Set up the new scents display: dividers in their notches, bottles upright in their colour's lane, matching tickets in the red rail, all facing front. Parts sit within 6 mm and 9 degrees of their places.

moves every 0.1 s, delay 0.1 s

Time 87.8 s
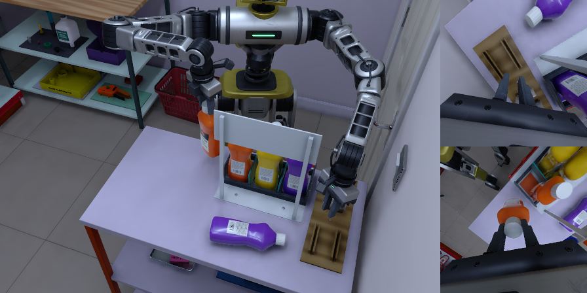C546 R490712496507600506560501420033e423664526 L578750427491599489457506590019e609682499

R507494504496518500500
R507493504497519500500
R507493505497519500500
R508493505497518499500e503490502
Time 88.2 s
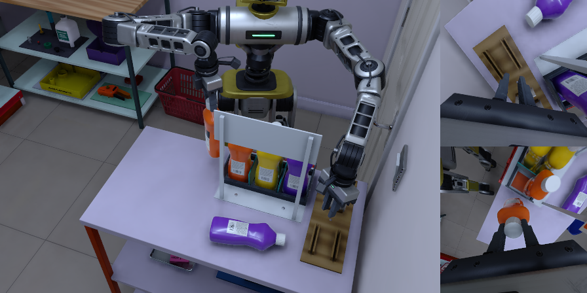C546 R493710498507600498535496406033e423661527 L578750427491599489457506590019e609682499

R508493506498518499500e504489501
R508492507499519499500e504490500
R508492507500519499500e505491499
R508493506500517499500e505491499
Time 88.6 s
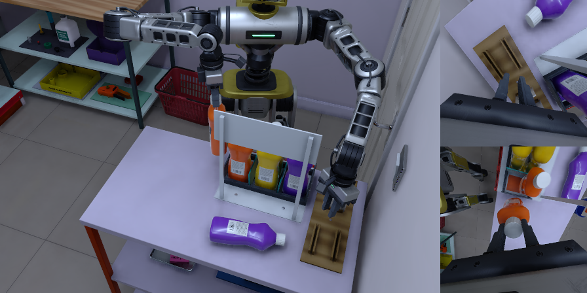C546 R496708500506600494507493400033e425657527 L578750427491599489457506590019e609682499

R508494506500515499500
R506495505500512499500
R503496503500507499500
R501497501500503500500
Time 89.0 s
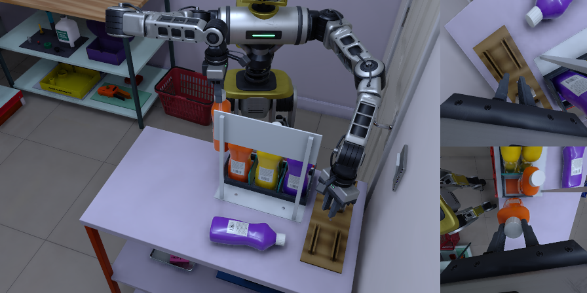C546 R499706503506600493484494402033e427654526 L578750427491599489457506590019e609682499

hold
hold
R502497501500503499500
R503496503500506499500
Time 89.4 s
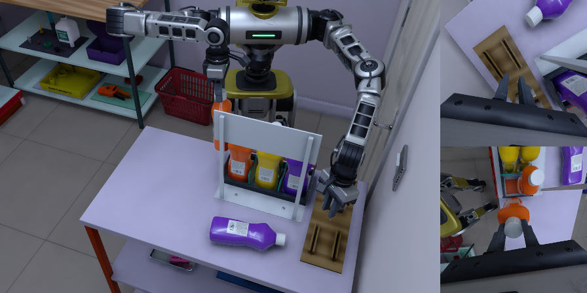C546 R500706503505600493481494402033e427654526 L578750427491599489457506590019e609682499

R505494504500511499500
R508493505501515499500
R509492506502517499500
R509493505502518499500
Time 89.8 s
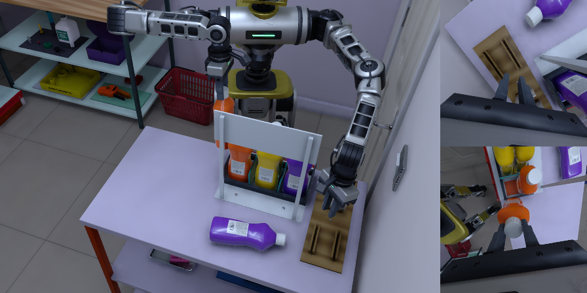C546 R502704504506600493466496406033e429652525 L578750427491599489457506590019e609682499

R509493504502518499500
R509493503502518499500e511488499
R510492502502518499500
R510492502502518500500
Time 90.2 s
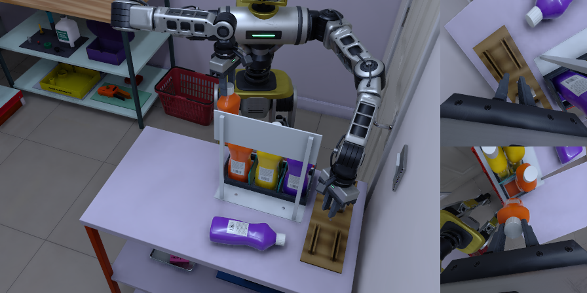C546 R506702506505600496441500419033e433648524 L578750427491599489457506590019e609682499

R509493500502518500500
R508494498501518500500
R509494498501518500500
R509493497501518500500
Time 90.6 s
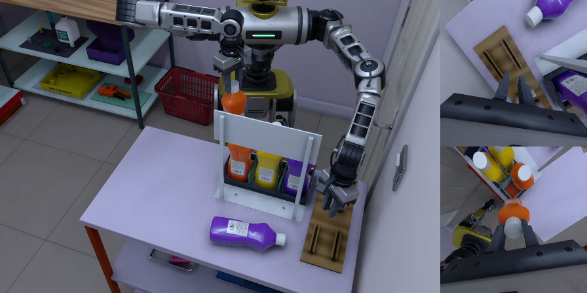C546 R510700506504600497421502438033e437644523 L578750427491599489457506590019e609682499

R509493496500518500500
R509494495500519500500e512488501
R509495494500519501500
R509495493500518501500
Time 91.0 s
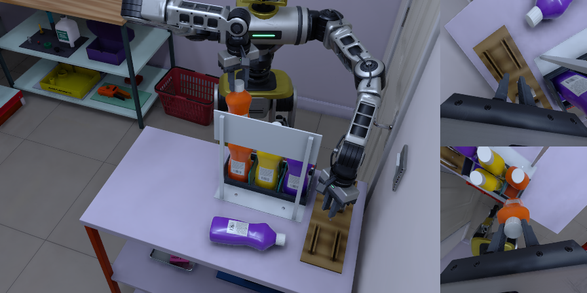C546 R514698504503600498407502463033e442640522 L578750427491599489457506590019e609682499

R508496493500518500500
R508497492500518500500
R508498492499518501500
R509500491499518501500
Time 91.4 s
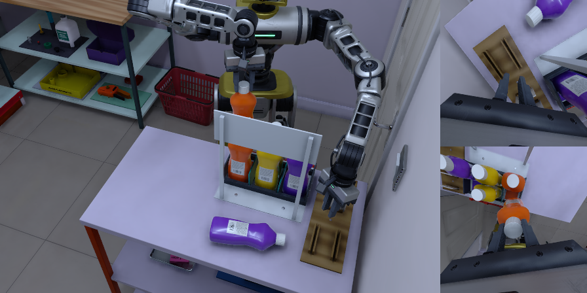C546 R518697501501600498400501490033e448636522 L578750427491599489457506590019e609682499

R509503491500518500500
R507507492500516500500
R504513494500511500500
R503515497500506500500
